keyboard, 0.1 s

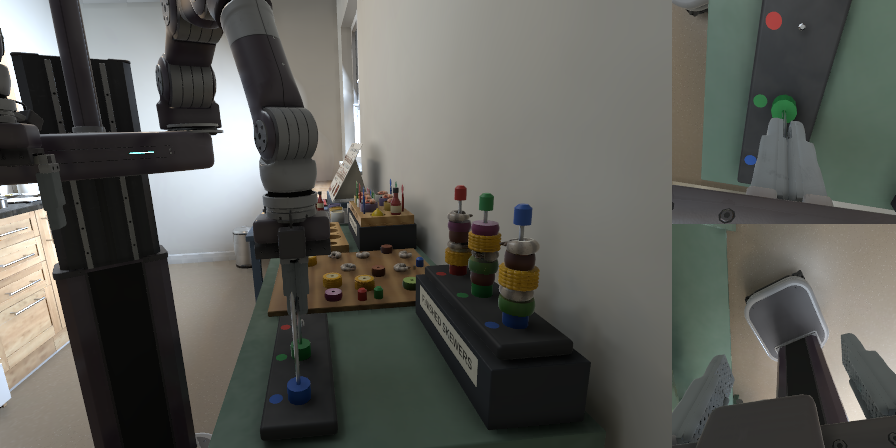R -424 86 451, 0 100 0, -94 0 -34, 94. L -63 215 459, -1 100 1, 100 1 9, 4. Base. Camera 317, -1 23 97, 100 4 0

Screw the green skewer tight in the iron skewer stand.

L> e12 x4
